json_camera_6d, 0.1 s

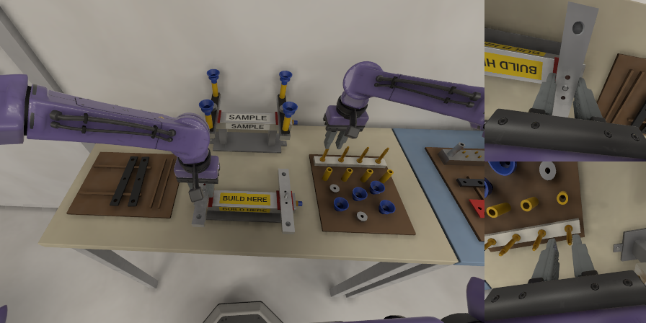R 271 -55 676, 0 60 80, -100 -3 2, 24. L -102 77 603, 0 61 79, -100 -4 3, 30. Base. Camera 1463, 0 -61 -79
{"right": {"position": [0.271, -0.055, 0.676], "rotation": [-0.036, 0.796, -0.604, -0.999, -0.029, 0.021], "gripper": 0.024}, "left": {"position": [-0.102, 0.077, 0.603], "rotation": [-0.045, 0.792, -0.609, -0.999, -0.035, 0.028], "gripper": 0.030}, "base": [0.000, 0.000, 0.000]}

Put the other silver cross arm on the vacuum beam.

{"right": {"position": [0.271, -0.055, 0.676], "rotation": [-0.036, 0.796, -0.604, -0.999, -0.029, 0.021], "gripper": 0.024}, "left": {"position": [-0.102, 0.082, 0.609], "rotation": [-0.044, 0.793, -0.608, -0.999, -0.034, 0.028], "gripper": 0.000}, "base": [0.000, 0.000, 0.000]}
